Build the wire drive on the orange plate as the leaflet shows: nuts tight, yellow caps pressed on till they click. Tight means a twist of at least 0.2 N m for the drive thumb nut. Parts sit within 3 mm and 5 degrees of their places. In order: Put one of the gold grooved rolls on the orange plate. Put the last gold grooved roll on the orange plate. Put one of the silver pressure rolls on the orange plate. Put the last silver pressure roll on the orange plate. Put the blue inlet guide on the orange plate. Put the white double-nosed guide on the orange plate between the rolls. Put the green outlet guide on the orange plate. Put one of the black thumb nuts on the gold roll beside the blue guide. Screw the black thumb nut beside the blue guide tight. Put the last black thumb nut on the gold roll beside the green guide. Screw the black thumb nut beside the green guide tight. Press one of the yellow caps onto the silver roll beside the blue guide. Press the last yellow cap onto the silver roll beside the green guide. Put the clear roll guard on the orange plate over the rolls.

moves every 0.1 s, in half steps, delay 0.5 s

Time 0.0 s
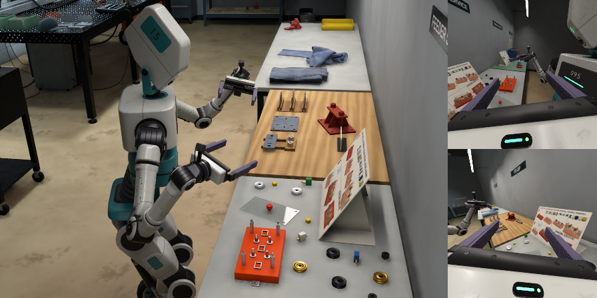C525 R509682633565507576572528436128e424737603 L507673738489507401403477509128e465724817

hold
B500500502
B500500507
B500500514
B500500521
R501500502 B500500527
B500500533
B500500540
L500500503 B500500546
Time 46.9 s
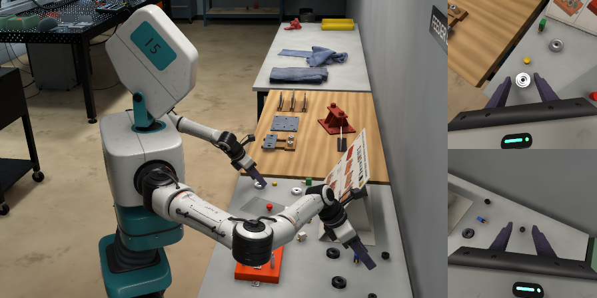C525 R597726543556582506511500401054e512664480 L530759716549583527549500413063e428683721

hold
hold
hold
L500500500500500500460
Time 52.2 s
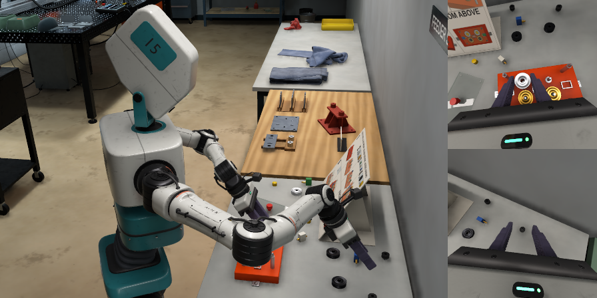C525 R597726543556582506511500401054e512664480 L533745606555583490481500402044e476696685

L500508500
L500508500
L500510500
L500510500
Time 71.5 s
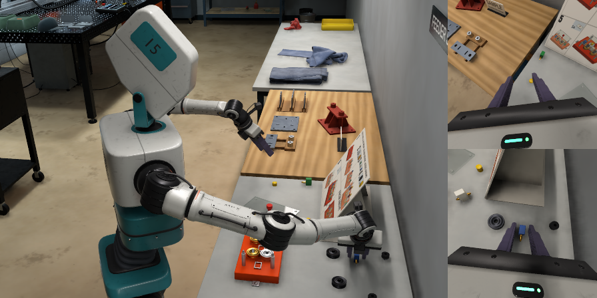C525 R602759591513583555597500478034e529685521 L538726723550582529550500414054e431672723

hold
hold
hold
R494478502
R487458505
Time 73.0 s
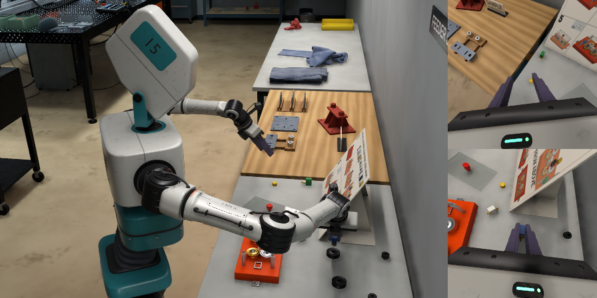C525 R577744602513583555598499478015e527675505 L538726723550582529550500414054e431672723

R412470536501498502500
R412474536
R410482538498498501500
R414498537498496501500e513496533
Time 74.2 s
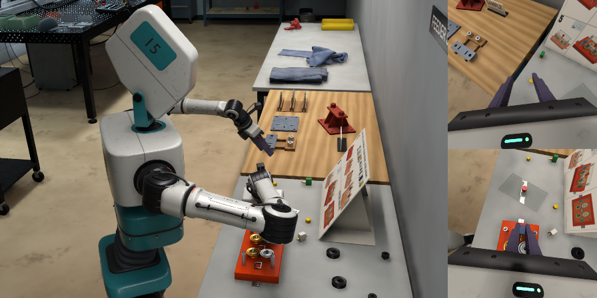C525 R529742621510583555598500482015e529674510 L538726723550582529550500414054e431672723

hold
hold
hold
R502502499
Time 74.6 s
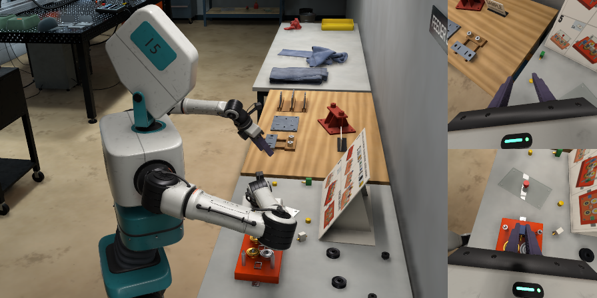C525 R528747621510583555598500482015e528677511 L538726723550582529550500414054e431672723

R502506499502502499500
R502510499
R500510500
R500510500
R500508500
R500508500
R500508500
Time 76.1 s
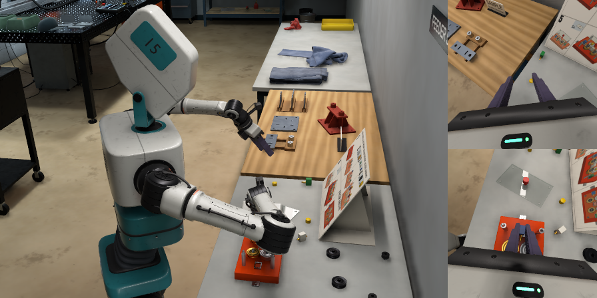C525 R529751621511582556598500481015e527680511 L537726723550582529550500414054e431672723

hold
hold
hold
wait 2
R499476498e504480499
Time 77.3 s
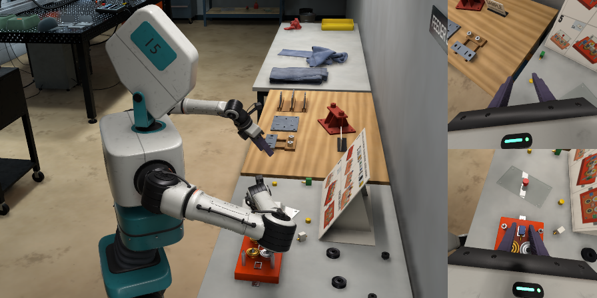C525 R529746621511582556598500481034e528676510 L538726723550582529550500414054e431672723

R544500498500534500500e505498516
R546516500500534500500
R546520500500534500500
R544524498500534500500
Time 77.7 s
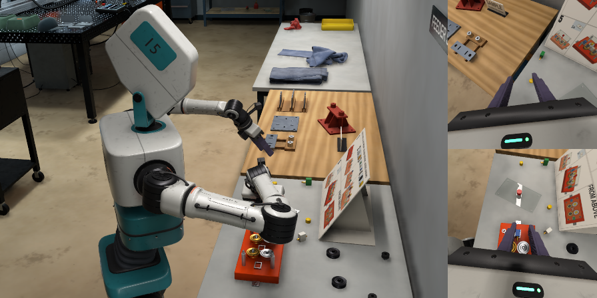C525 R533731620518582554595500469034e529670509 L538726723550582529550500414054e431672723

R544522498499534498500
R544522498499534498500
R544522498500534500500
R542522495500532500500
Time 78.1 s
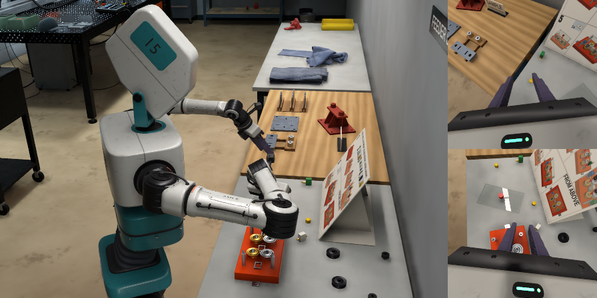C525 R543733620531583547584500445034e530671514 L538726723550582529550500414054e431672723

R538520496499528498500
R527526499500522500500e501510524
R519532498500516500500
R509528498
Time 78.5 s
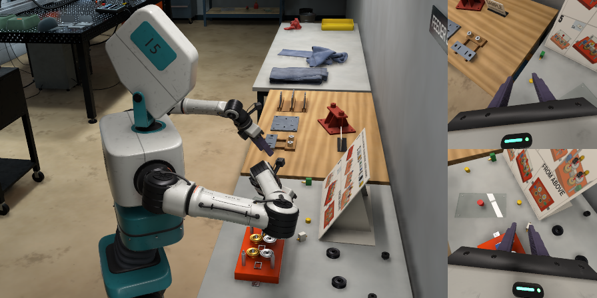C525 R554739620543583536564500423034e531675520 L538726723550582529550500414054e431672723

R503520500
R500510500
hold
hold
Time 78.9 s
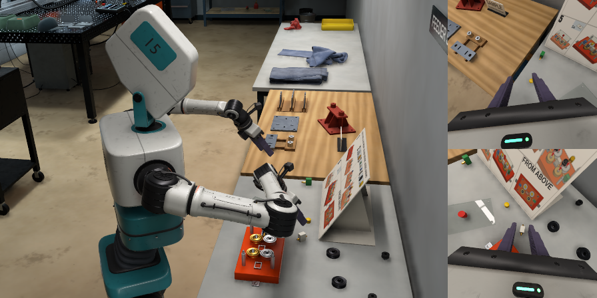C525 R560744619547583529552500415034e531678525 L538726724550582529550500414054e431672723

hold
hold
R501512502500504500500
R504526502502506499500
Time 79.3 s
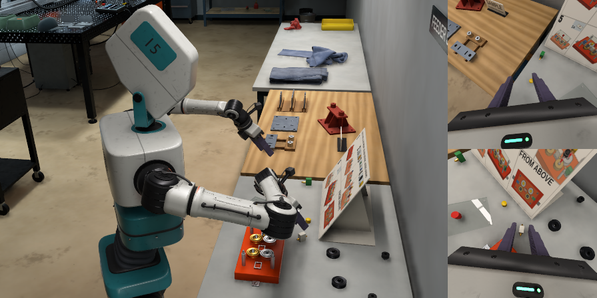C525 R560747619548583529552500415034e531679525 L538726723550582529550500414054e431672723

R507538502502506499500
R510542503500504500500
R509538505
R507530505
R504518502
R503508500
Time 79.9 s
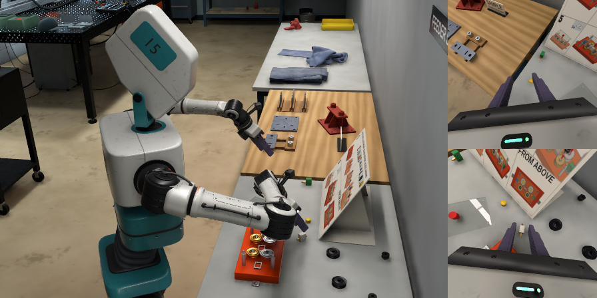C525 R561750619549583528549500413034e530683527 L538726724550582529550500414054e431672723

hold
hold
hold
hold
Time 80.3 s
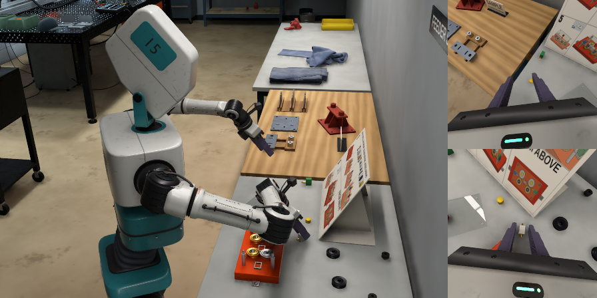C525 R562758620549583527548500413034e529686529 L538726724550582529550500414054e431672723

hold
R500500500500500500466
hold
hold
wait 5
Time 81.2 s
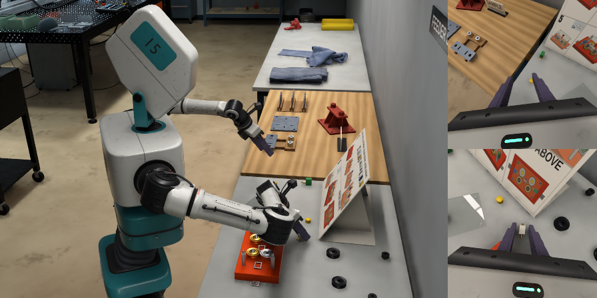C525 R563759620549583527549500413034e529686529 L538726723550582529550500414054e431672723

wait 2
R500478500
R499452498e509470495
R495430497500496500500
R487418493500490500500
R470428485500480500500
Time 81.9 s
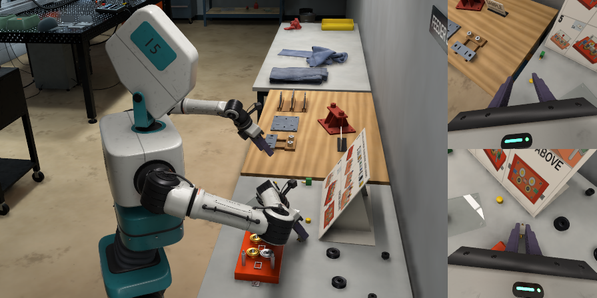C525 R563759620549583527548500413015e529686529 L538726723550582529550500414054e431672723

R456448476498470501500
R448472472500466500500
R445492472500464500500
R445504472498464501500
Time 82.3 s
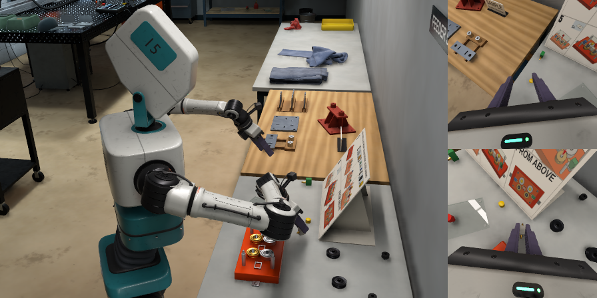C525 R562747620549583529551500414015e531678525 L538726724550582529550500414054e431672723

R445506472500464503500e483486442
R445506472501464502500
R445504472500464500500
R444506470498464501500
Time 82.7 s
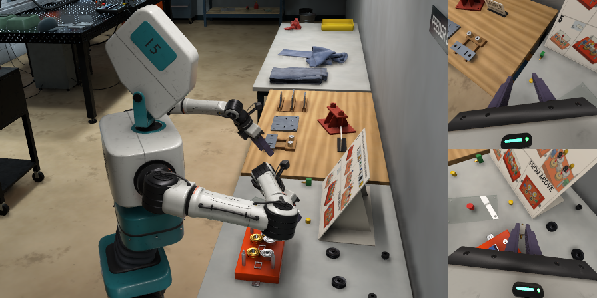C525 R552737614541582539569499427015e529674512 L538726723550582529550500414054e431672723

R445506469498464501500
R448510472501466502500
R453516476501470502500
R469530483500480500500e488500481
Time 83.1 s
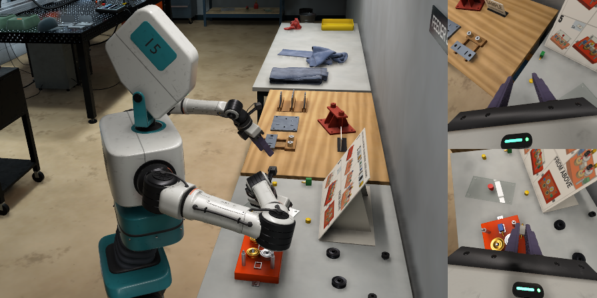C525 R539738608529582549586500449015e525672499 L538726723550582529550500414054e431672723

R485540491498490501500
R495532497
R499518498
R500508500
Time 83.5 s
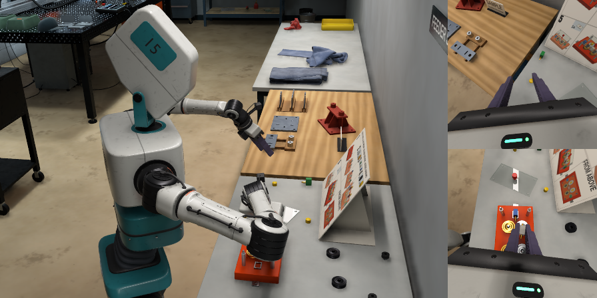C525 R528740601515582555596500474015e519671490 L538726723550582529550500414054e431672723

hold
hold
hold
hold
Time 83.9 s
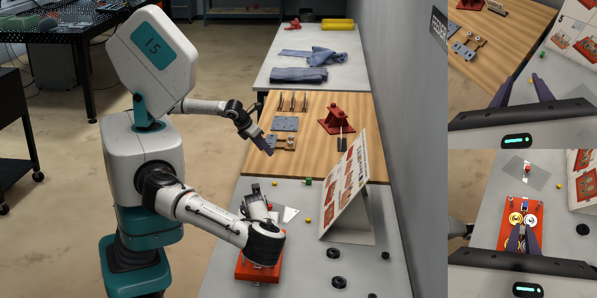C525 R524747600510583555598500481015e519673489 L538726724550582529550500414054e431672723

R502502499
R503504498500498497500
R503506498
R500508500500500500500
R500508500
R500508500
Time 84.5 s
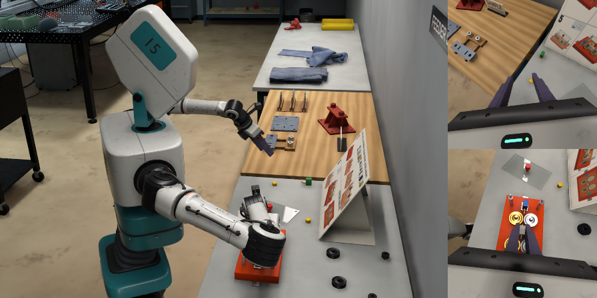C525 R525748600511583555598500481015e519673490 L538726723550582529550500414054e431672723

R500508500
R498508501
R500508500
R500510500
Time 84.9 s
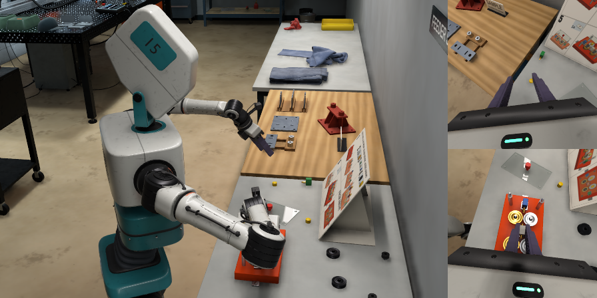C525 R525749599511583555598499481015e519674490 L538726723550582529550500414054e431672723

R500506500
hold
hold
R502504499500500500515
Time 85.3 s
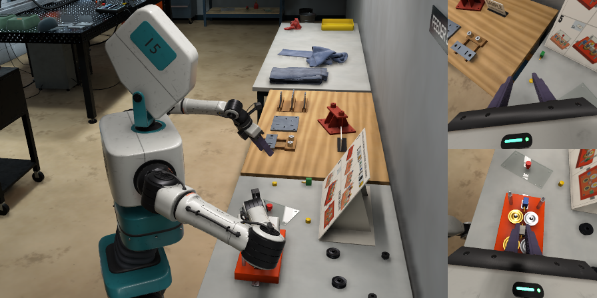C525 R525751599511583555598499481015e519675490 L538726723550582529550500414054e431672723

R502504499500500500510
hold
hold
hold
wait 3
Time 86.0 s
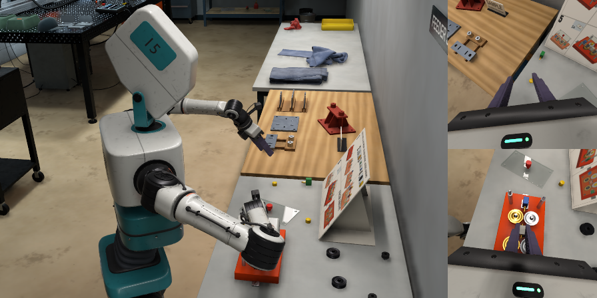C525 R525752599511583555598499481030e519675490 L538726723550582529550500414054e431672723

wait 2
R499476496 L517508499500504500489
R503452490500504500500 L538518496502508499500
R521446478500512500500 L553528494502512499500
R543452464500520500500 L563532493500516497500
R557464456500528500500e478472469 L572534492500518497500
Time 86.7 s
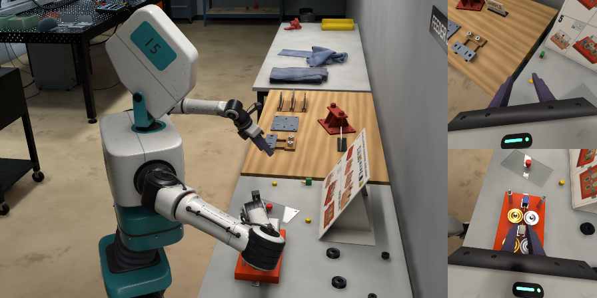C525 R525752599511583555598499481025e519675490 L538726723550582529550500414054e431672723

R565476454500534500500 L578536492500518497500
R570480453500534500500 L579538491502518496500
R572480449500534500500 L578538492502518496500
R570482447500534500500 L573536493502518496500
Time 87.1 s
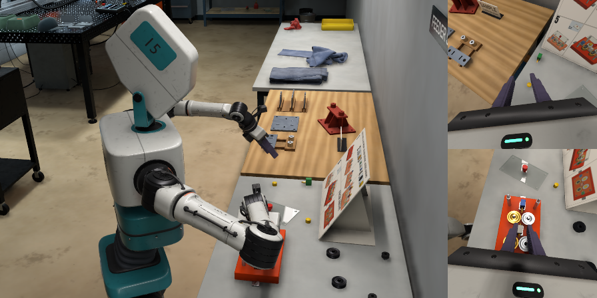C525 R528742596515583555597499475025e515670484 L547730723552581526544500410043e439675721

R569482449500534500500 L568532493502516496500
R569482449500534500500 L556526494500514497500
R567480450500534500500 L545520495500510497500
R566480448499536498500 L529512498502506499500
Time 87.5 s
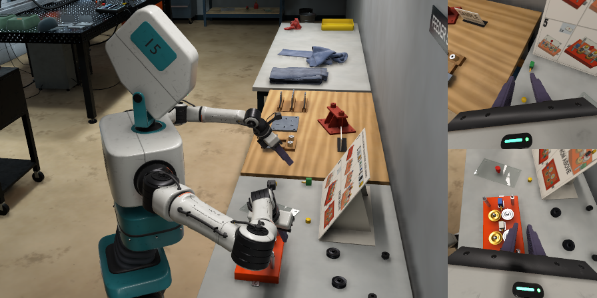C525 R543736585528582549588499452025e511666478 L564739721557580518531500405043e453680714

R568480447499536498500e499490498 L517508499502504499500
R568480447502534499500e500488500
R568480447502534499500 L503502500
R566482445499534498500
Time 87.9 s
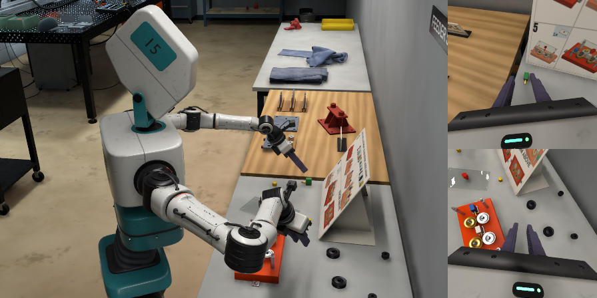C525 R558732573539583541572500431025e508665475 L578745720559580512520500402043e464683706

R566480448499534498500
R566480448500536500500
R563482448500534500500
R555488454499530498500
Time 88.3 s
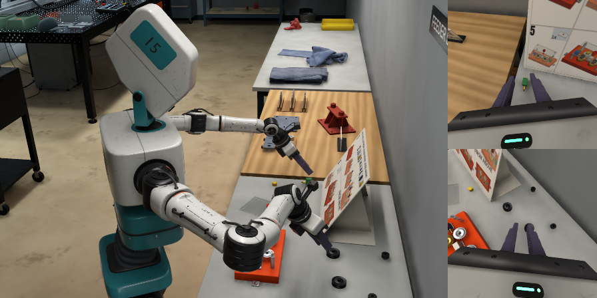C525 R575727560550582527548500412025e507663475 L581747719560579511517500402043e466683704

R544496463499524498500
R527512479499514498500
R511524491
R503518498500502500500
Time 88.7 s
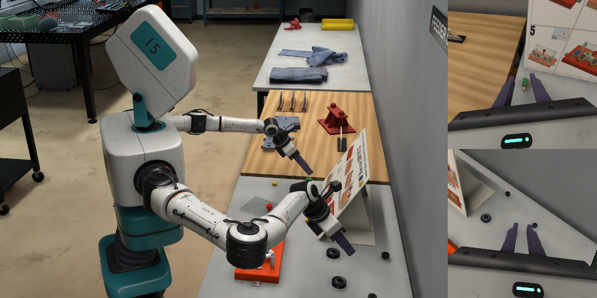C525 R588723550555582515526500403025e510663478 L581747719560579511517500402043e466683704

hold
R500500500
hold
L500502500
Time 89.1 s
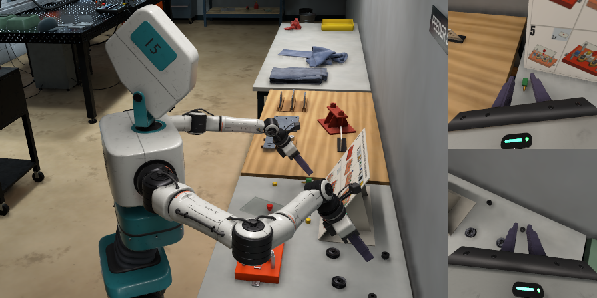C525 R597725543557582506511500401025e512664480 L581747720560579511517500402043e466683704

L502520496500502500500
L505540491
L509548493500502500500
L512544499
L510530500
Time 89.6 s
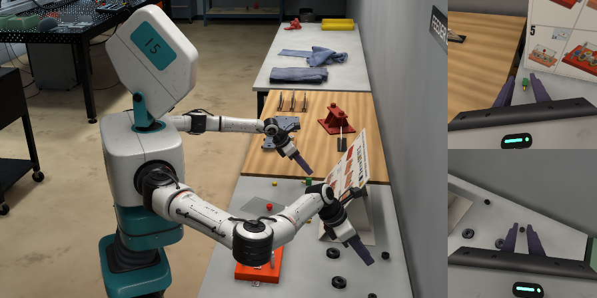C525 R597726543557582506511500401025e512664480 L581747720560579511517500402043e466683704

L504516499
L501506502
hold
hold
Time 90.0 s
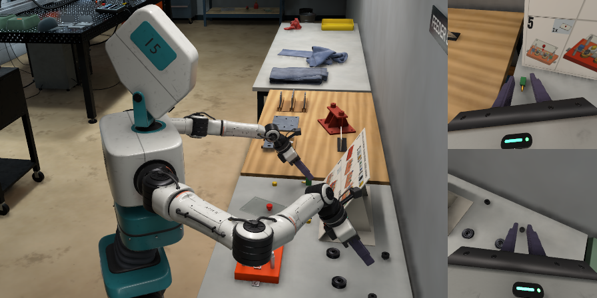C525 R597726543557582506511500401025e512664480 L583755718560579510516500401043e470687699

hold
L500500500
hold
hold
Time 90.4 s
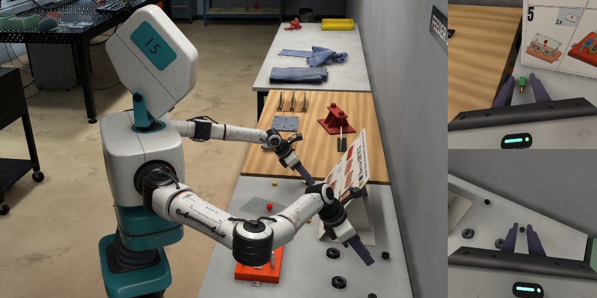C525 R597726543557582506511500401025e512664480 L584759719561579510516500401043e471688697

L500500500500500500460
L500500500500500500460
L500500500500500500460
hold
L500500500500500500465
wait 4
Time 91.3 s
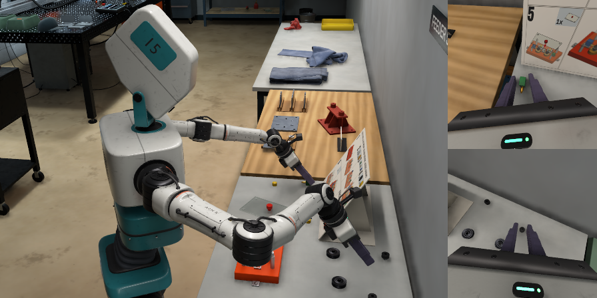C525 R597726543557582506511500401025e512664480 L584759719561579510516500401016e471688697

hold
L498478494500502500500
L493458485500506500500
L485456461500514500500
L475462433499524498500
L466466415500532500500
L463468407498536501500
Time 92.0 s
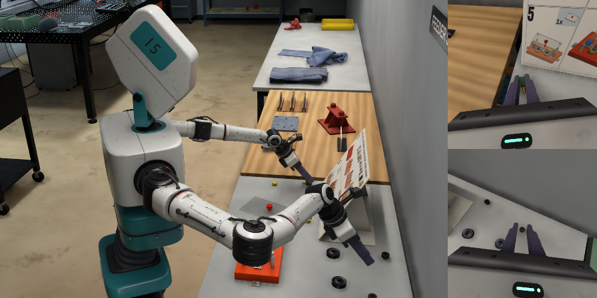C525 R597726543557582506511500401025e512664480 L583757718561579510515500401015e470687698

L462470403498538501500
L461472401498538501500
L459474402498536501500e482488516
Re499494498 L459474402498536501500
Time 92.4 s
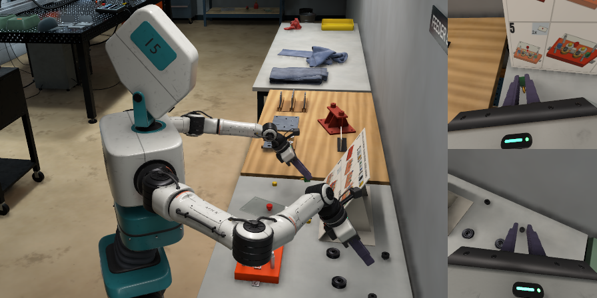C525 R597726543557582506511500401025e512664480 L578748705562578500499501400015e462685707

L459474402498538501500
L458476401498538501500
L459482400498538501500
L459482400500538500500
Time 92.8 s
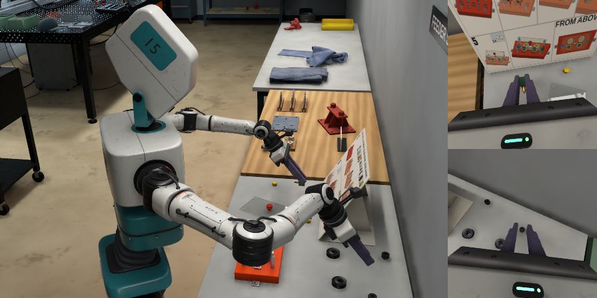C525 R597726543557582506511500401025e512664480 L570741684560579483472501404015e456683711

L458482401500538500500
L456486402500536500500
L456488402498536501500
L456490402498538501500
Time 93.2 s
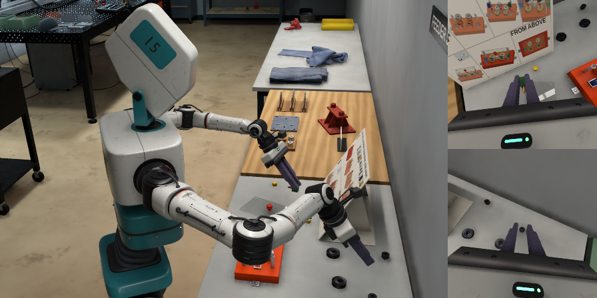C525 R597726543557582506510500401025e512663480 L559736659551579465443501418015e456681712

L455492403500538500500
L455494403500538500500
L455496403500538500500
L455498403498536501500
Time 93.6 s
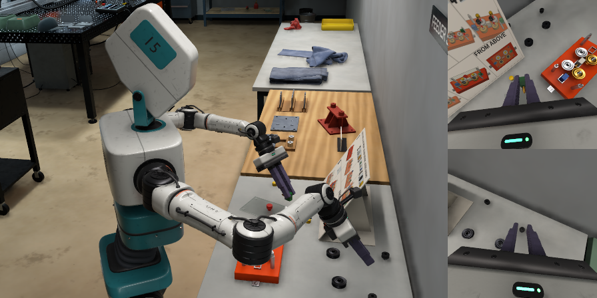C525 R597726543557582506511500401025e512663480 L550732637539579452422501437015e459682710

L453502405498536501500
L454504406500538500500
L454506406500538500500
L454508406500536500500
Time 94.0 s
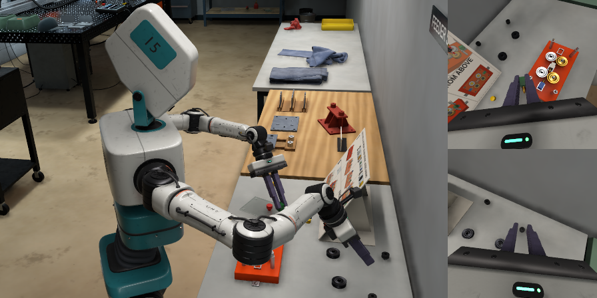C525 R597726543557582506511500401025e512663480 L541731618526579444409501459015e466683704

L454510406500536500500
L455514411500534500500
L463530427500528500500
L472548445500522500500
